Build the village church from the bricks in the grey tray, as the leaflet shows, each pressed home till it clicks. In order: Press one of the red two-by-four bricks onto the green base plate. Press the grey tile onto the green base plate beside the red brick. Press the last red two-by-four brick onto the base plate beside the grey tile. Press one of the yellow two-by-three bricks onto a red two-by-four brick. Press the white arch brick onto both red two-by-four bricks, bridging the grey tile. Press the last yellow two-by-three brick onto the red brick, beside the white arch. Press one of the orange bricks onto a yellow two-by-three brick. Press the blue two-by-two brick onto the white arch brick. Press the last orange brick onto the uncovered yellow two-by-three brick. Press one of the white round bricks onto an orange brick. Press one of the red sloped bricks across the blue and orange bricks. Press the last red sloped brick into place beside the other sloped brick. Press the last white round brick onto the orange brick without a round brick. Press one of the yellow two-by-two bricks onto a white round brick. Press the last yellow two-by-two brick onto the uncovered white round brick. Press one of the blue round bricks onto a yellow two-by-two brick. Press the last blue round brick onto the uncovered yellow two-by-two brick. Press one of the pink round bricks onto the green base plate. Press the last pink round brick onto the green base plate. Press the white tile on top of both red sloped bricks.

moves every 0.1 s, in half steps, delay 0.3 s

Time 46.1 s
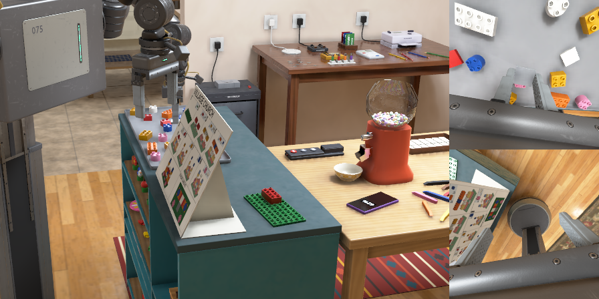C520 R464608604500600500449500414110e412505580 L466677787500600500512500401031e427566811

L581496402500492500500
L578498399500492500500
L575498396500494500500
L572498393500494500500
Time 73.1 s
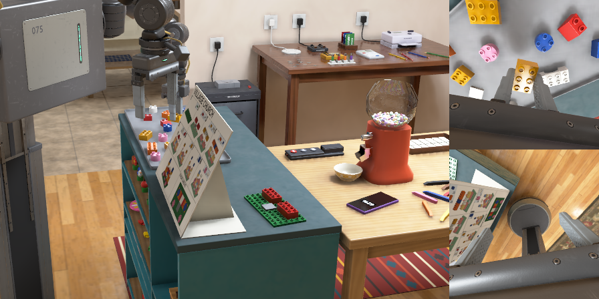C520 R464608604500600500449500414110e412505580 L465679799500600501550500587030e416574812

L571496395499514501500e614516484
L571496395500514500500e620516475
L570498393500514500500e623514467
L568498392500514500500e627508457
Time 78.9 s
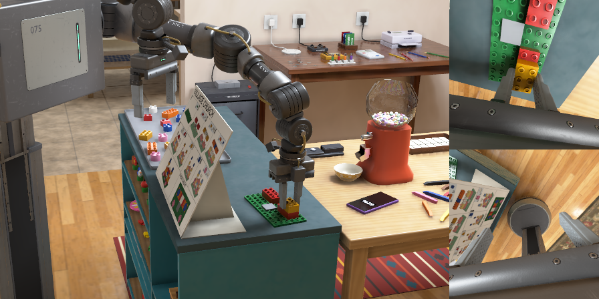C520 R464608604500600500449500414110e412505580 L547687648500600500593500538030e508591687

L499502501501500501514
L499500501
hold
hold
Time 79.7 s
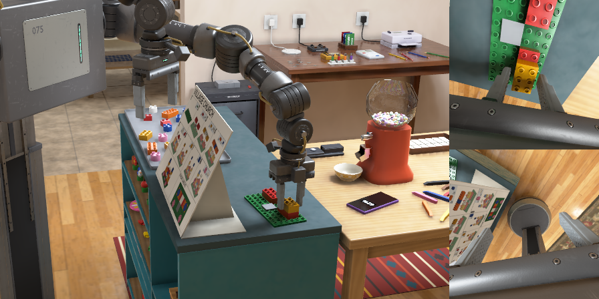C520 R464608604500600500449500414110e412505580 L546687648500600500593500537044e508591687

L491458520
L482466542500502500500e521462566
L473474561500504500500
L463482587500506500500
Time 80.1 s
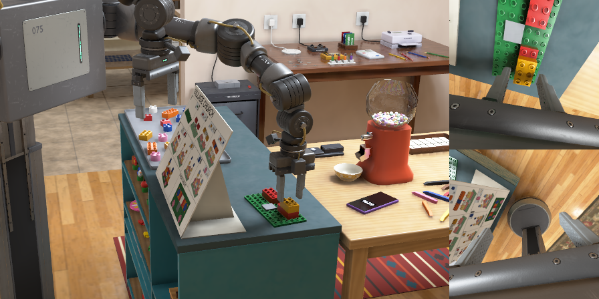C520 R465608603500600500449500414110e412505580 L546680649500600500593500538044e510585692

L456488602500506500500
L451494612499506501500
L448498617499508501500
L448502617501508501500
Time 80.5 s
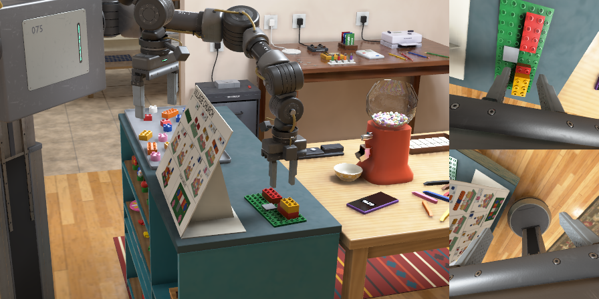C520 R464608604500600500449500414110e412505580 L540676663501600500594499535044e514580711

L447502616501508501500e481492620
L447502616501506501500e475490614
L448502617500506500500e468488615
L450500616500506500500e458492616
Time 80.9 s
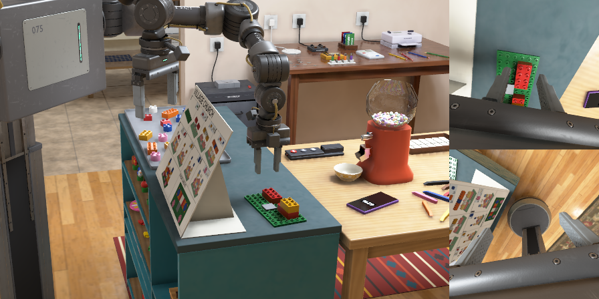C520 R464608604500600500449500414110e412505580 L531676685500600500595499530044e512579735

L448502617501508501500
L448502617500508503500
L450504616501508501500
L449504614500506500500
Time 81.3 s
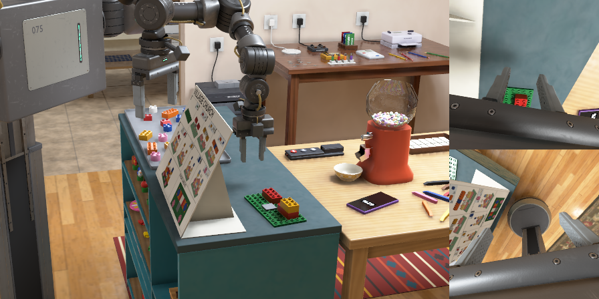C520 R464608604500600500449500414110e412505580 L521677707501600500597499526044e505577757

L447502616500506500500
L447502616500506500500
L448502617500508500500
L448502617500508500500
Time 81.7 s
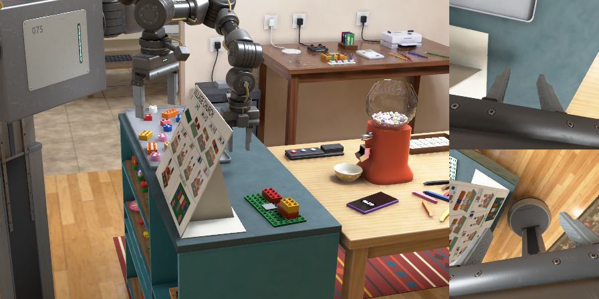C520 R464608604500600500449500414110e412505580 L512677728500600500598500522044e492578777

L450502616500506500500
L450502616501506501500
L449502614501506501500e386508563
L449502614500508500500
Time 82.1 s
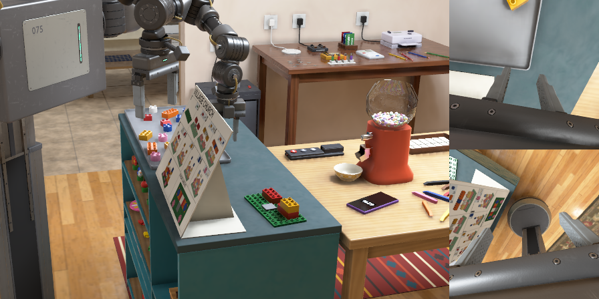C520 R464608604500600500449500414110e412505580 L503678750500600500599500517044e473579795

L449502614500506500500
L447502619500506500500
L450500616500506500500e396498529
L449502614500508500500e400500523
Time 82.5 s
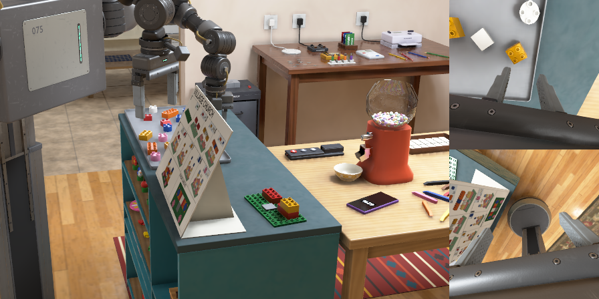C520 R464608604500600500449500414110e412505580 L493678772500600500599500512044e452580806

L450502613500508500500e413498516
L451504612501508499500e428492511
L453506608503506500500e443490507
L459510594503506500500e453494503
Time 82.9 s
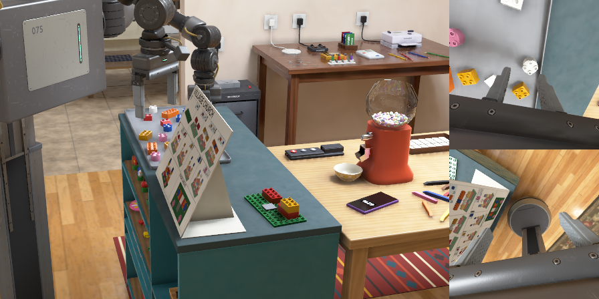C520 R464608604500600500449500414110e412505580 L484678793500600499600500508044e433580810

L465514577
L474516557500504500500
L482518542
L488518528
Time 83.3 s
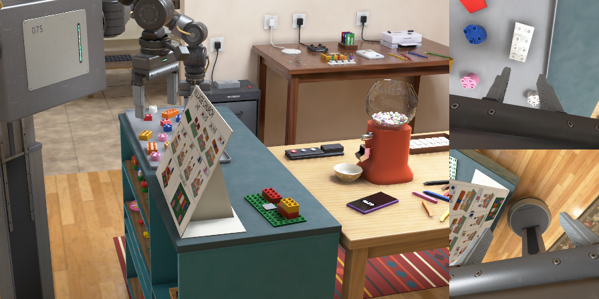C520 R464608604500600500449500414110e412505580 L476680811500600500600500504044e424579811

L494518517
hold
hold
hold
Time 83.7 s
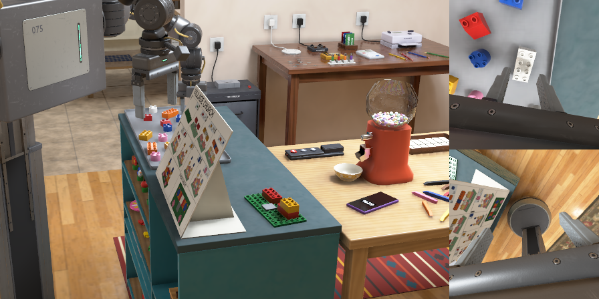C520 R464608604500600500449500414110e412505580 L474684818500600500600500503044e424579811

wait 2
L499512499
L500524497
L501534499
L501536499
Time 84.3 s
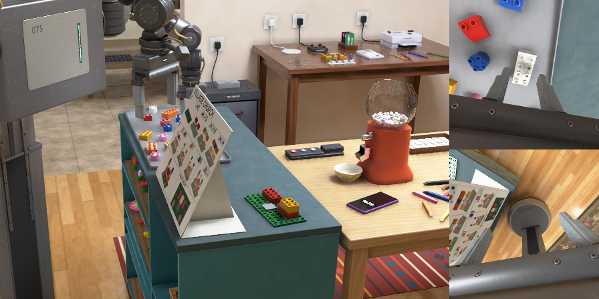C520 R464608604500600500449500414110e412505580 L474685818500600500600500503044e424580811

L500534500
L499526499
L499514499
hold
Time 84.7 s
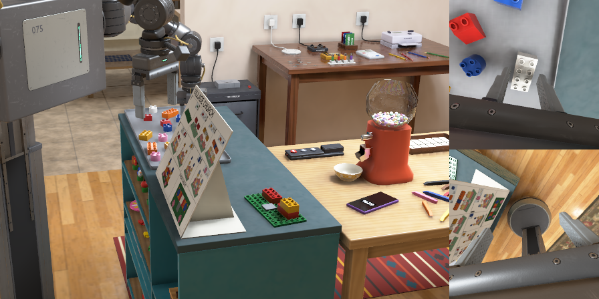C520 R464608604500600500449500414110e412505580 L474691818500600500600500503044e426583811

L500500500
L500500500500500500460
L500500500500500500460
L500500500500500500460
L500498500500500500461
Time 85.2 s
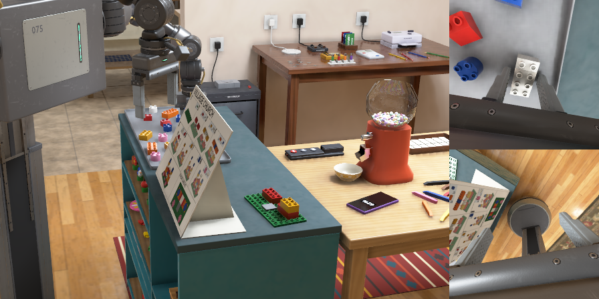C520 R464608604500600500449500414110e412505580 L474693818500600500600500503044e427584811

hold
hold
hold
L500500500
hold
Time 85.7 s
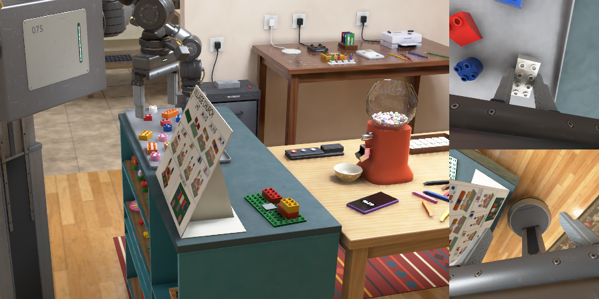C520 R464608604500600500449500414110e412505580 L474693818500600500600500503031e427584811

hold
L500480500
L500460497e480486502
L503448492e480478502
L506452480
L518460458500498500500
L527470436500496500500
L539476411500494500500
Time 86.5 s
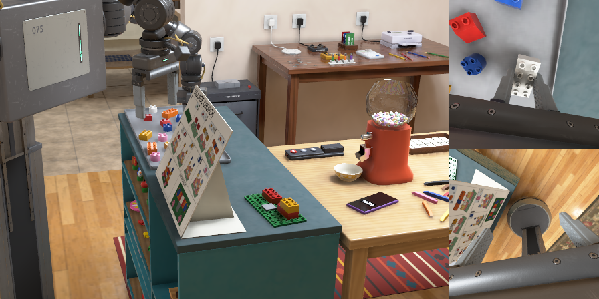C520 R464608604500600500449500414110e412505580 L474686817500600500600500503031e424580811

L547482392500492500500e545508496
L552486383500492500500e564512492
L552490380500492500500e577510488
L553492378499494501500e593506482
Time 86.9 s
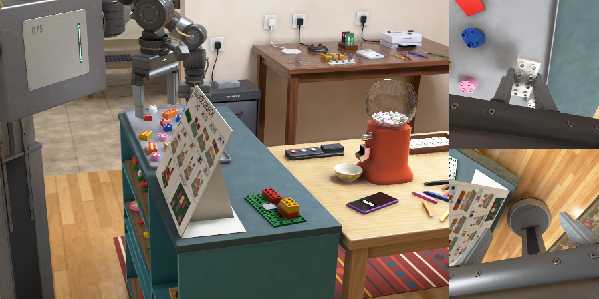C520 R464608604500600500449500414110e412505580 L480681804500600500600500506031e429580811

L552494380499492501500
L555492377500492500500
L552492380500492500500
L553492378499492499500
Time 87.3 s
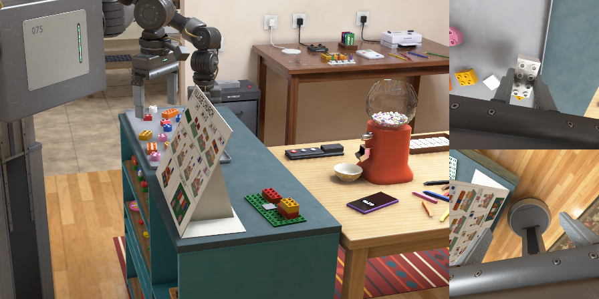C520 R464608604500600500449500414110e412505580 L489679782500600500599500511031e445581808

L552492380497492500500
L552492380500492500500
L552492380500492500500
L553492378500492500500
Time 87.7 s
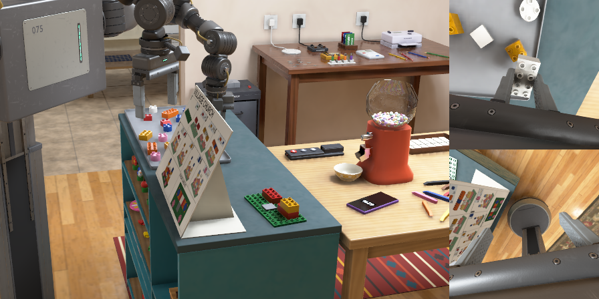C520 R464608604500600500449500414110e412505580 L499677759501600500599499516031e467579799

L553492378500492500500e606486403
L553492378500494500500
L553490378500494500500
L552492380500492500500
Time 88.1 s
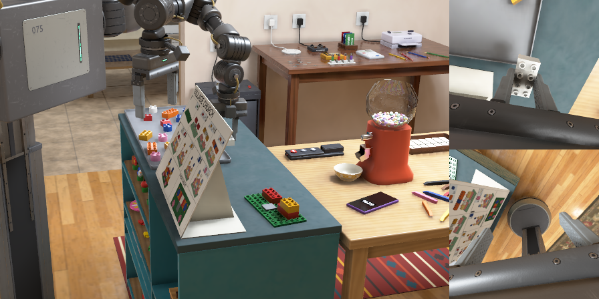C520 R464608604500600500449500414110e412505580 L509676737500600501598500521031e488578782

L553492378499492499500
L552492380499492499500
L553492378499492499500e550494384
L552492380500492500500e545492378
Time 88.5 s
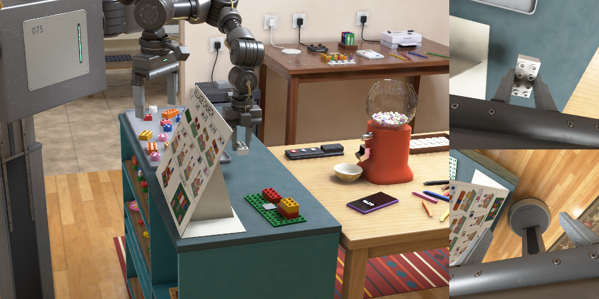C520 R464608604500600500449500414110e412505580 L518675714500600501597500526031e503576761

L552492380500492500500
L549492385500494500500
L547496392499494499500
L541500406499494499500
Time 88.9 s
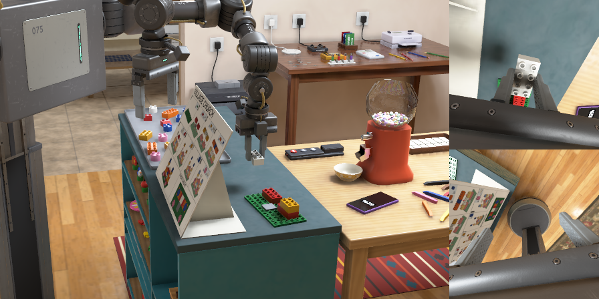C520 R464608604500600500449500414110e412505580 L528673692500600501595500531031e511575739

L536504419499494499500
L527506433500496500500
L524508447500496500500
L515512461
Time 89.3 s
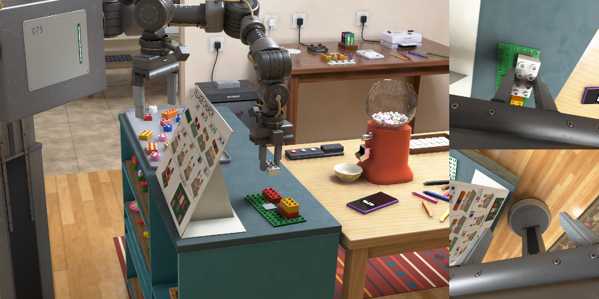C520 R464608604500600500449500414110e412505580 L536673672500600500594500535031e514577720

L511514473
L506518483
L505522490
L503524497
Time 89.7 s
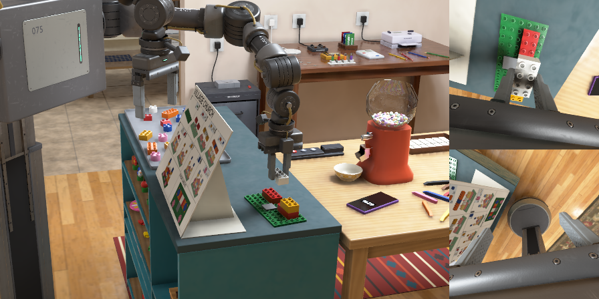C520 R464608603500600500449500414110e412505580 L540675663499600500593500537031e514579710

L500524500
L500516500
hold
hold
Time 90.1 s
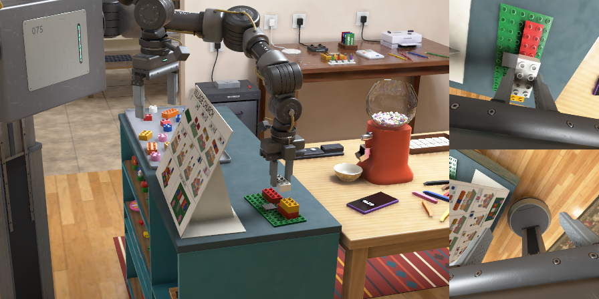C520 R464608604500600500449500414110e412505580 L541679661500600500593500537031e513582708

hold
L500508500
L500516500
L500522500e499508490
L500522500
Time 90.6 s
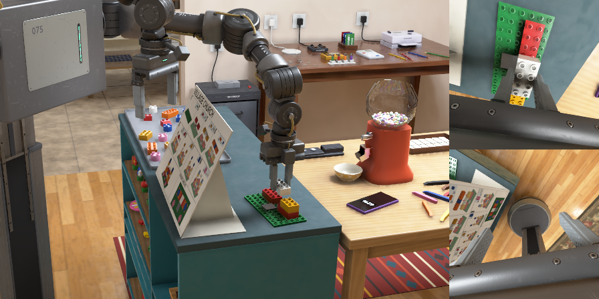C520 R464608604500600500449500414110e412505580 L541680661500600500593500537031e513583707

L501518499
L499518499
L500514497
L500514500
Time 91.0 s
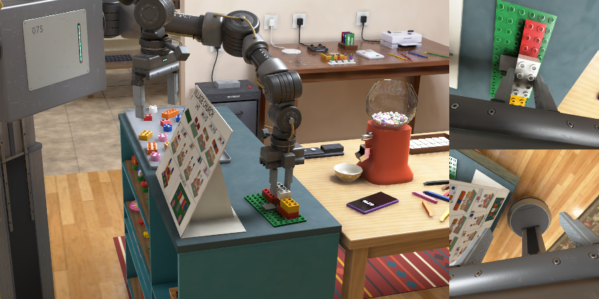C520 R465608604500600500449500414110e412505580 L541684661499600500593500537031e513585706

L500514500
L499516501500498500500
L499520501
L499524501
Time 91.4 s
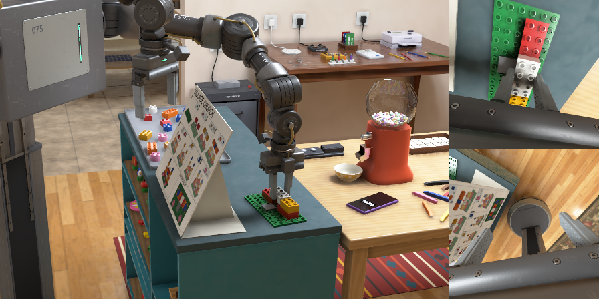C520 R464608604500600500449500414110e412505580 L541687661500600500593500537031e513587705

L499522501
hold
hold
hold
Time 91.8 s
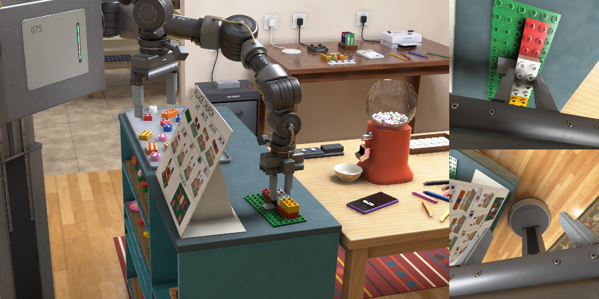C520 R464608604500600500449500414110e412505580 L541688661500600500593500538031e513588705

L499510501
L499502501500500500513
L499500501
hold
hold
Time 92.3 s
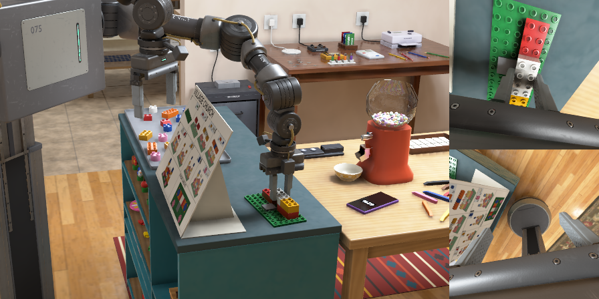C520 R464608604500600500449500414110e412505580 L541688661500600500593500538031e513587705

L500494500500500500494
L500478500
L501462501
L497454508
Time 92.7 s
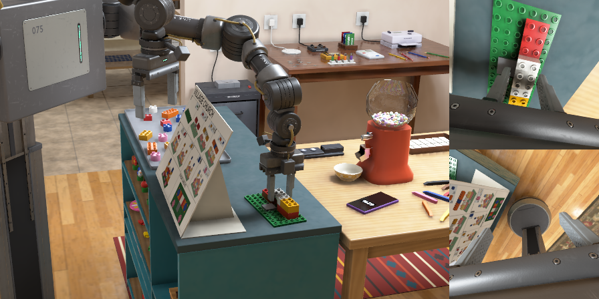C520 R464608604500600500449500414110e412505580 L541688661500600500593500538044e513587705

L489456521501502499500
L480460540501504499500
L473468561500508500500
L463474587499510501500e501470600
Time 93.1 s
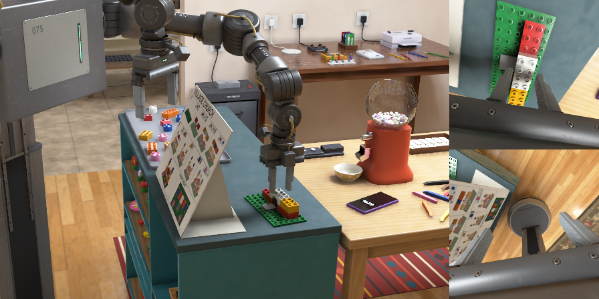C520 R465608604500600500449500414110e412505580 L541680662500600500593500537038e514582709

L456480605499512501500
L450484616501514501500
L447488619501514501500
L447490616501514501500
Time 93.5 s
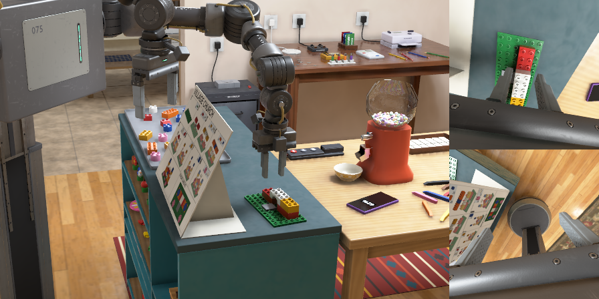C520 R465608604500600500449500414110e412505580 L535675676501600500595499532038e514577727

L447492616500514500500
Re500500500 L444492616500514500500e454490617
L443492614500514500500e446492614
L439494613501514501500e440496609
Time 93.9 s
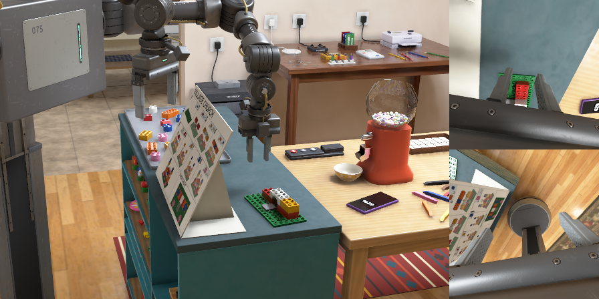C520 R464608604500600500449500414110e412505580 L525673698501600500597499523038e508575750

L434496611501514501500
L432498608501514501500
L429498605500514500500
L425500604500514500500
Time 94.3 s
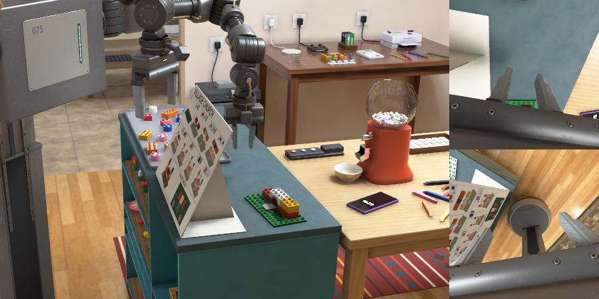C520 R464608604500600500449500414110e412505580 L514672720501600500599499514038e497575771

L421502602500514500500
L416504598501514501500
L412506594501514501500
L410506591501514501500
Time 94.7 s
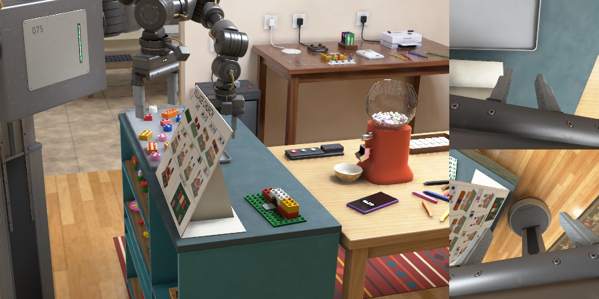C520 R464608604500600500449500414110e412505580 L501672739501600500600499505038e479578790

L408508589500514500500e367500563
L407508588500512500500
L404510585500512500500
L403510581500514500500e352492532
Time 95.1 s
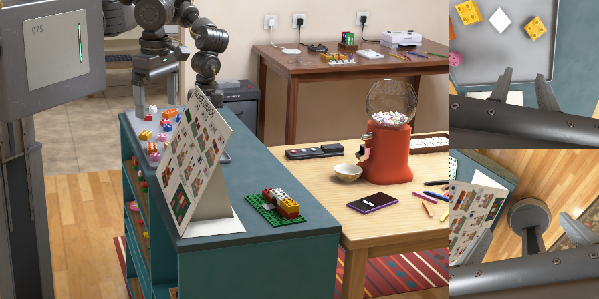C520 R465608604500600500449500414110e412505580 L484673757500600500600500495038e456580804

L399512579500514500500e347492521
L399512579500514500500e344492510
L399512579501514501500e349494500
L404512576500514500500
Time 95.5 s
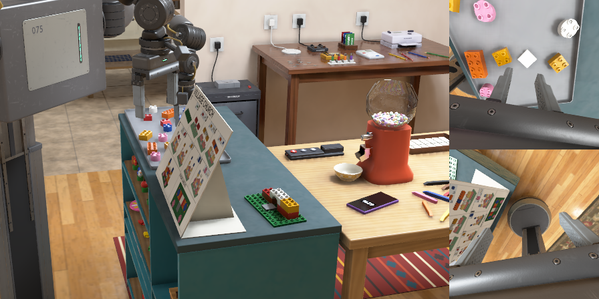C520 R464608604500600500449500414110e412505580 L466675772501600500599499487038e428578811

L407516571500512500500
L417518564500510500500e406474482
L432520553500510500500e442460486
L449520542e476458492
